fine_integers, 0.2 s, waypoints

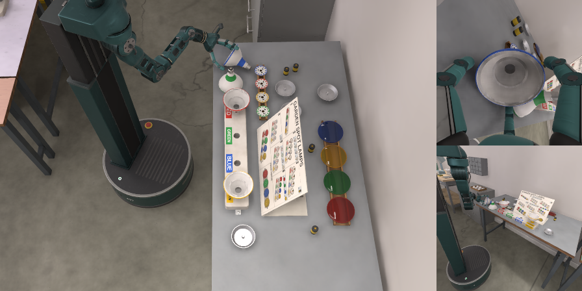R 383 413 55, 92 -10 -39, 10 -88 46, 135, tips 0 -76 152, 65 38 152, -66 38 152. Base. Camera 876 -910 1741, -19 43 -88, 93 36 -3
38269,41292,5467,23129,4935,14910,13476,0,-7575,15226,6544,3779,15230,-6558,3786,15227,0,0,0

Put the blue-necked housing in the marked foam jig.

38475,41288,5368,23137,4939,14918,13401,0,-7475,15224,6489,3723,15237,-6450,3745,15231,-3,0,-2
